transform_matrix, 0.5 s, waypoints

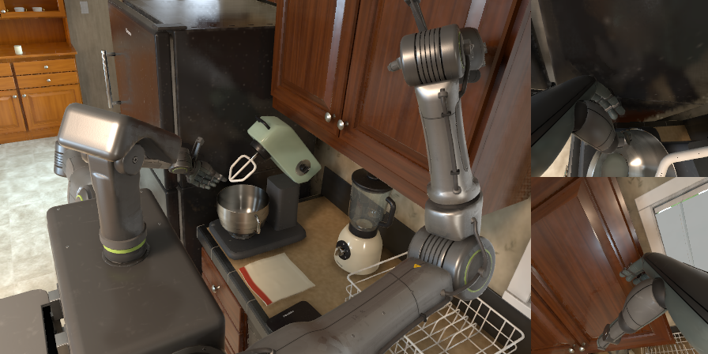R 656 35 1781, 36 82 -44, 93 -28 24, 114, tips 18 -13 147, 25 124 148, 5 125 149, -15 125 145, -33 123 122. L 550 778 1142, 81 -18 -57, 4 -94 34, 34, tips 18 -29 148, 25 -81 149, 5 -82 149, -15 -82 145, -33 -84 130. Camera -24 -520 1965, 45 74 -50, 87 -49 6
right matrix: -0.072 0.929 0.364 0.656 0.493 -0.284 0.822 0.035 0.867 0.239 -0.437 1.781; gripper: 0.114; thumb: 0.018 -0.013 0.147; index: 0.025 0.124 0.148; middle: 0.005 0.125 0.149; ring: -0.015 0.125 0.145; little: -0.033 0.123 0.122
left matrix: 0.592 0.036 0.805 0.550 0.297 -0.938 -0.176 0.778 0.749 0.344 -0.566 1.142; gripper: 0.034; thumb: 0.018 -0.029 0.148; index: 0.025 -0.081 0.149; middle: 0.005 -0.082 0.149; ring: -0.015 -0.082 0.145; little: -0.033 -0.084 0.130

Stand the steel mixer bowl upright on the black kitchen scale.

right matrix: -0.073 0.928 0.364 0.656 0.493 -0.284 0.823 0.035 0.867 0.239 -0.437 1.781
left matrix: 0.592 0.036 0.805 0.563 0.297 -0.938 -0.176 0.776 0.749 0.344 -0.566 1.122; gripper: 0.031; thumb: 0.018 -0.032 0.148; index: 0.026 -0.080 0.149; middle: 0.005 -0.080 0.149; ring: -0.015 -0.079 0.145; little: -0.033 -0.082 0.130
